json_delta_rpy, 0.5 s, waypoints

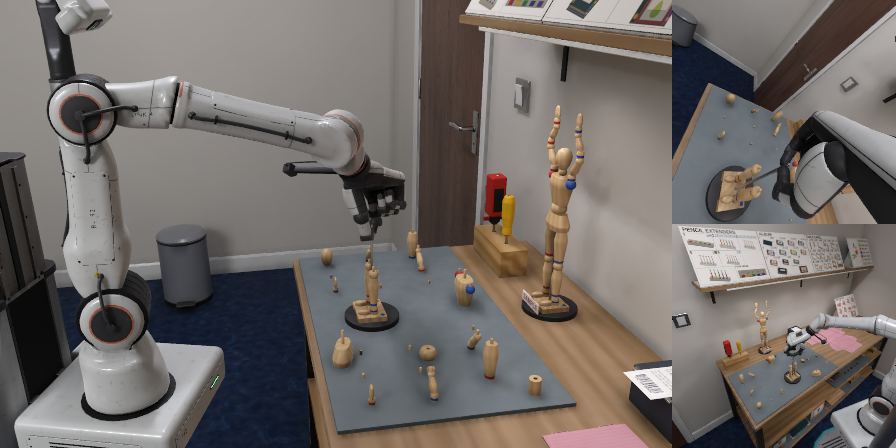R 493 305 203, 18 7 -98, 20 98 10, 0, tips 24 54 154, 26 75 157, 9 64 89, -14 61 79, -31 60 72. Camera 626 -925 697, -16 92 -35, 99 16 -3

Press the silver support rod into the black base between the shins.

{"arm": {"position": {"x": 0.1, "y": 0.2, "z": -4.9}, "rotation": {"roll": 0.0, "pitch": 0.0, "yaw": -0.1}, "thumb": {"thumb_x": 0.9, "thumb_y": 6.2, "thumb_z": -2.7}, "index": {"index_x": 1.1, "index_y": -6.2, "index_z": -3.7}, "middle": {"middle_x": -0.1, "middle_y": -0.6, "middle_z": 0.3}, "ring": {"ring_x": -0.3, "ring_y": 0.5, "ring_z": -0.3}, "little": {"little_x": 0.7, "little_y": -0.4, "little_z": 0.4}}}
